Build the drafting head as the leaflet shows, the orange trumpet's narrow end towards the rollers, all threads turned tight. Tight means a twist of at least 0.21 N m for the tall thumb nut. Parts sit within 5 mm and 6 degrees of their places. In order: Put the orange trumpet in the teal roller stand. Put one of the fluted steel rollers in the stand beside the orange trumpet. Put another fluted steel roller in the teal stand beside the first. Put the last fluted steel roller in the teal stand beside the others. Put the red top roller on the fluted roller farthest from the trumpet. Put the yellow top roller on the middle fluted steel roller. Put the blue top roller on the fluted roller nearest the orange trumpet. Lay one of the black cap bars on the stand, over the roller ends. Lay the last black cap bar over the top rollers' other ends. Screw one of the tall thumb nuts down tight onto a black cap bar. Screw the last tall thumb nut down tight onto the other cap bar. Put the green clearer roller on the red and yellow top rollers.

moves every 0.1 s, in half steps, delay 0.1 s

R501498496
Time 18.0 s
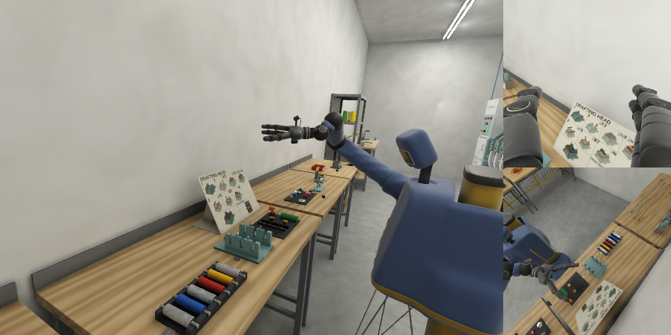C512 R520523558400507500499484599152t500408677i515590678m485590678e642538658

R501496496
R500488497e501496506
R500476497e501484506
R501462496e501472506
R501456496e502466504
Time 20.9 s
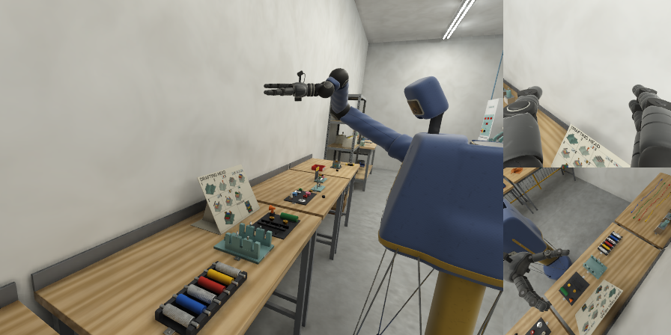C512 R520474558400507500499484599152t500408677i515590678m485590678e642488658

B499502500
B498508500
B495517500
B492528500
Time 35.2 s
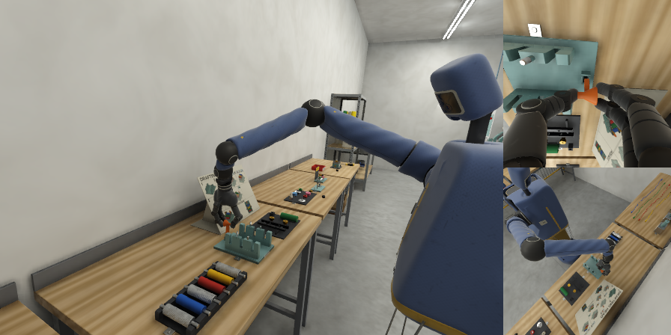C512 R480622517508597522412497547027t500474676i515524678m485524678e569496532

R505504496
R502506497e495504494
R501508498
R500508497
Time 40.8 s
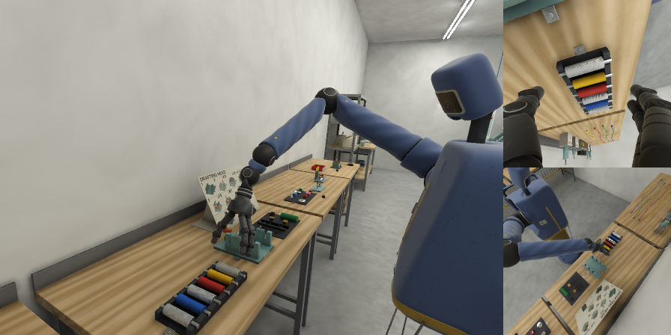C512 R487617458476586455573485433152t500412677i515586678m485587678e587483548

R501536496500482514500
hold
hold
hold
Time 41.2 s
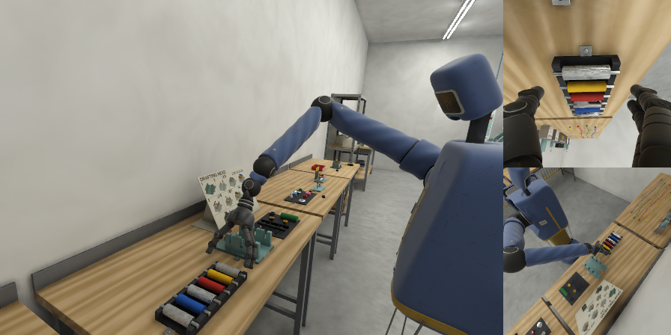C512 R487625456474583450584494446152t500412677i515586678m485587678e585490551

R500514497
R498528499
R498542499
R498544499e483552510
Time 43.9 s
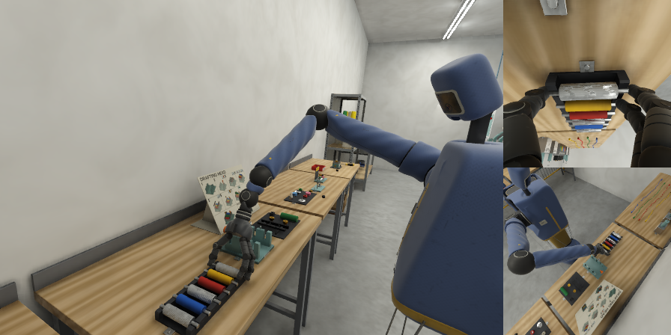C512 R486637456476586454584494445126t500424678i515580678m485565680e580500551

Ri500474503m500508500
Rt500517502i500473503m500507499
Rm500506500
Rm500505500
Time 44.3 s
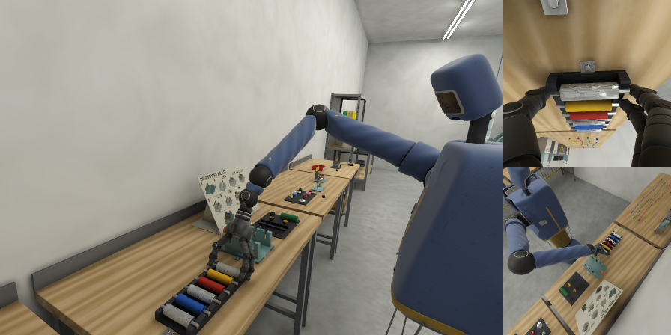C512 R486637456476586454584494445129t500425678i515581677m485573679e580500551

Rm500504500
Rm500505500
hold
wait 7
R501476498
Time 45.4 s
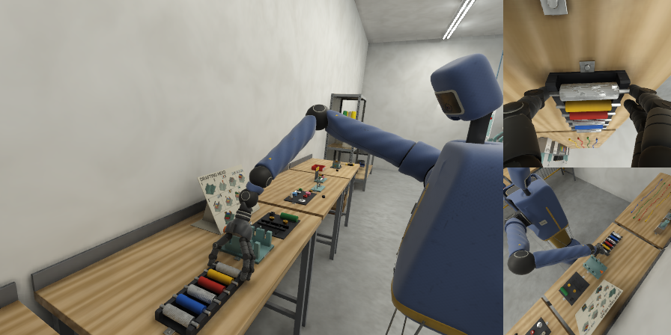C512 R486637456476586454584494446133t500424678i515580677m485581679e580500551

R501454498501502498500
R500426497502510494500e516454492
R501404498503522485500e519440484
R502388511505540476500e523432482
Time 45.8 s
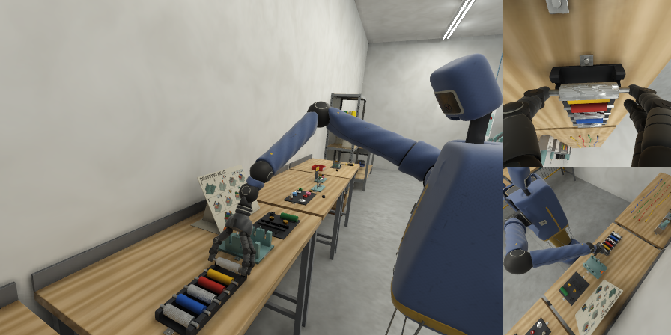C512 R486630456476586455582493443134t500424678i515580677m485581679e582495551

R506392533506554470500e525432481
R509420560507564469500e524446487
R510452580509566467500e519466494
R510478590509568470500e510482497
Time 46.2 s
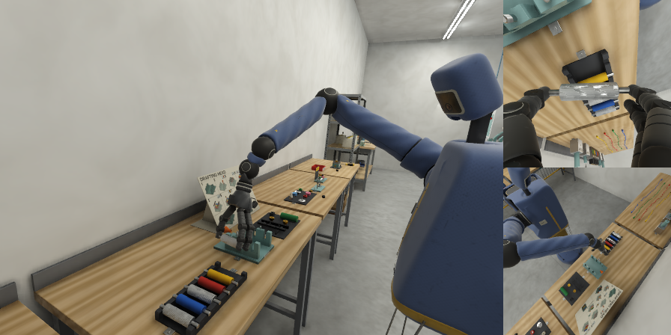C512 R487610463479592467554483418134t500424678i515580677m485581679e589481548

R510488590511568474500e505488496
R513494590513570478500e502492497
R514496591514570480500e501496496
R514496598514570483500e500496497
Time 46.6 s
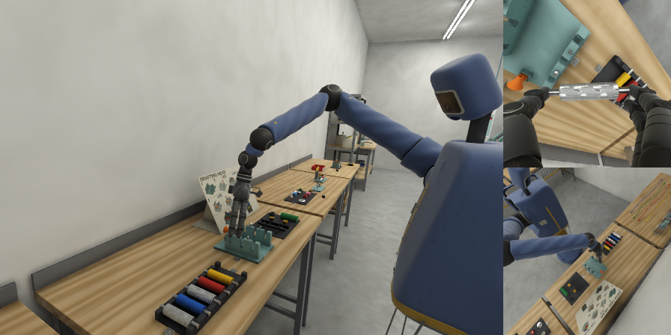C512 R489608483485597482506483402134t500424678i515580677m485581679e591478548

R515500604516570484500e497502498
R513514600515562489500e493512503
R511532586513550492500e488524506
R506544553511532495500e482530505
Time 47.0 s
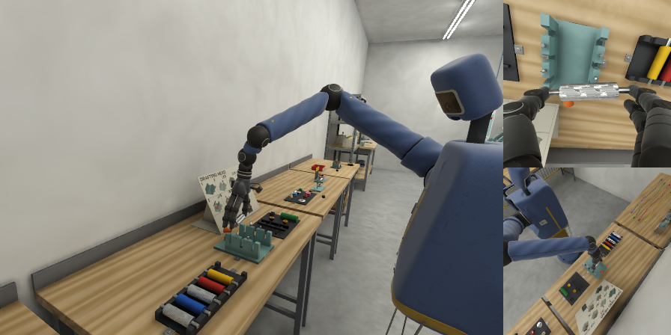C512 R492609504490599498457494410134t500424678i515580677m485581679e592478549

R504548522507516497500e479534502
R502530501e484522498
Re493510500
hold
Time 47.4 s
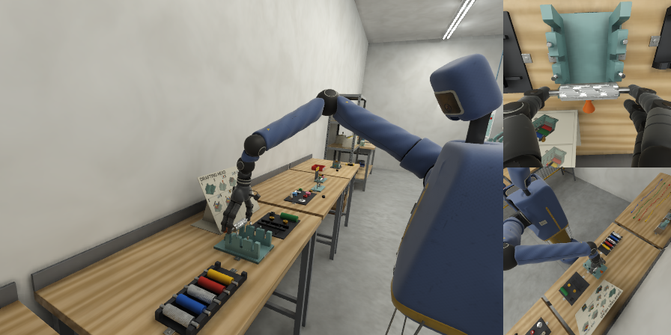C512 R492619512492600503444499417134t500424678i515580677m485581679e589483550

hold
hold
hold
R501494498
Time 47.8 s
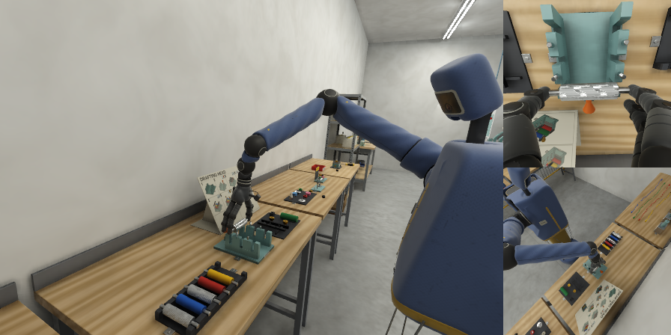C512 R493619512492600504444499417134t500424678i515580677m485581679e589483550

R501498498
R501502498
R501506498
R501506498
R501506496
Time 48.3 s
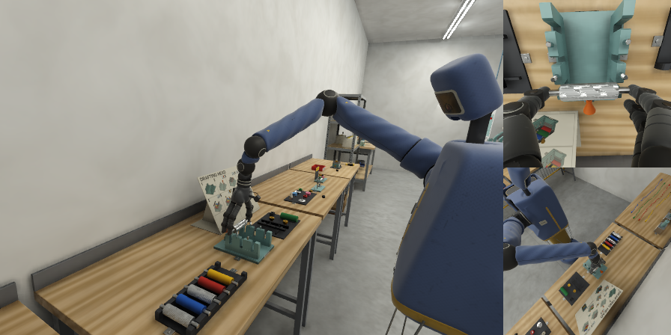C512 R493620512492600504444499417134t500424678i515580677m485581679e589484551

R501506496499500502500
R501504496
R501504498
R501504498
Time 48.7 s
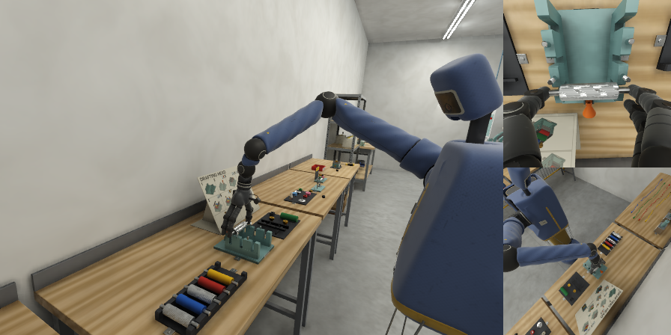C512 R493623512492600503444498417134t500424678i515580677m485581679e589486552

R501506498e491508496
R500506497e491508496
R501506496e491512499
R502506497e493512500
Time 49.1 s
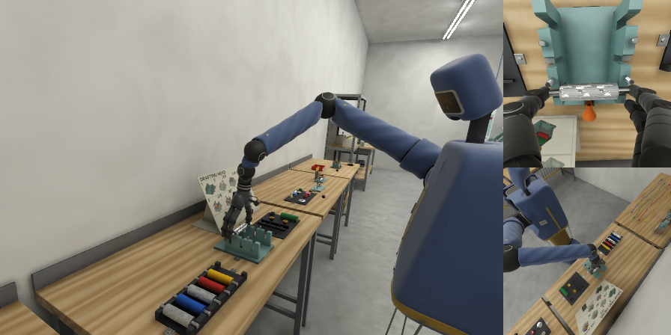C512 R493625512492600503444498417134t500424678i515580677m485581679e588486551

R502506497
R502506497
R502508497
R502506497
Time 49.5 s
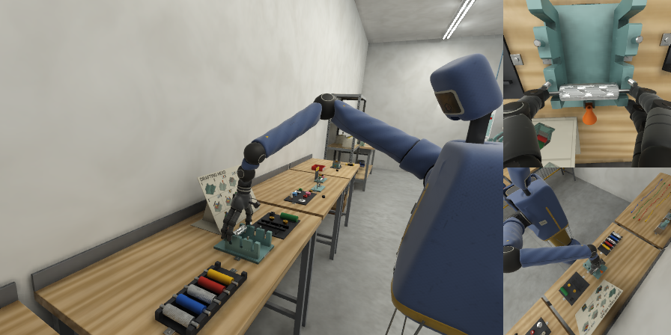C512 R493627512491600503444498417134t500424678i515580677m485582679e587488552

R502506497
R502506497
R502506497
R501506496
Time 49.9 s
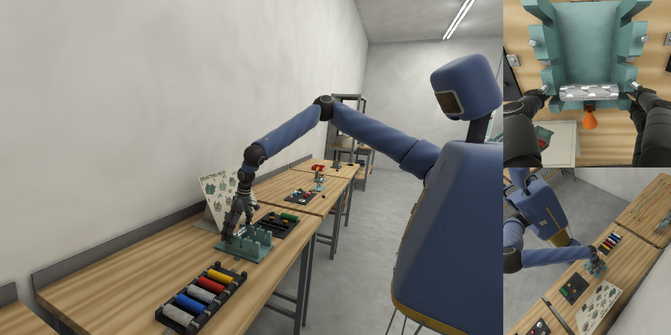C512 R493630512491600503444498417134t500424678i515580677m485582679e587490552

R501506496m500504499
R502508497m500504500
R501506498
R501502498m500502500
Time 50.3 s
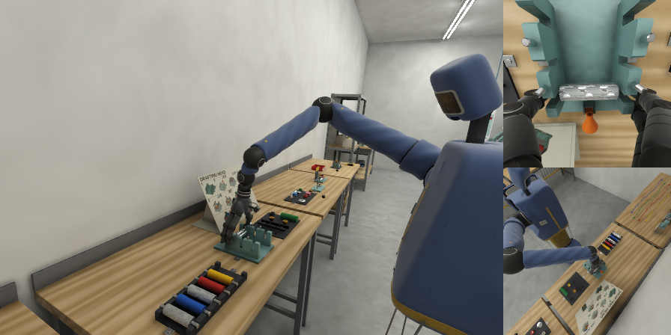C512 R493632512491600503444498417136t500424678i515580677m485585678e586491553

Rm500502500
R502496497
hold
R502498497t500513502i500480503m500503499
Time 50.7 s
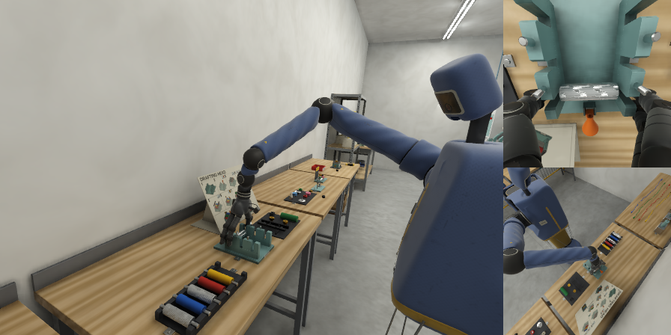C512 R493633512491600503444498417138t500424678i515580677m485590678e586492553

Rt500504501i500493502m500501500
R501496496t500499500i500501500m500499500
R501494496t500498500i500502500m500499501
Rt500497501i500503500
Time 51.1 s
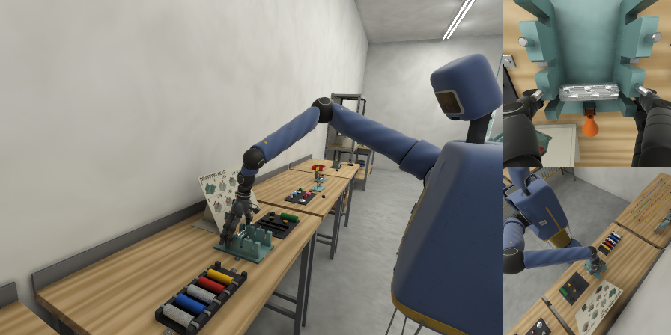C512 R493633512492600503444498417141t500422677i515581677m485592677e586492552

R501494498t500497500i500504500
R501490498t500497500
R500472497e502486494
R500450497t500499500e509472491
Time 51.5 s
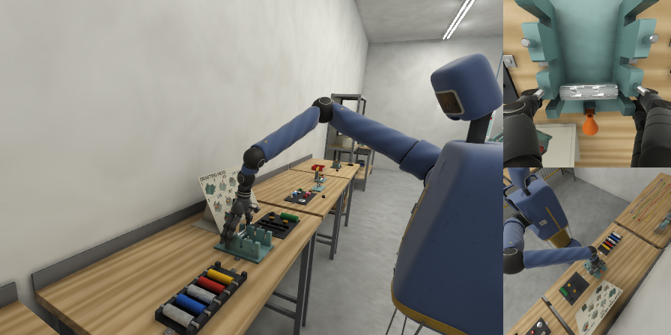C512 R493632512492600503444498417147t500419678i515585677m485592678e586491553

R499420492497492500500t500496500i500503500e522456493
R495400479494482501500t500496500i500502501
R485406445491468506500t500496499i500501501m500498500
R476434409487456508500t500498499m500496500e502478484
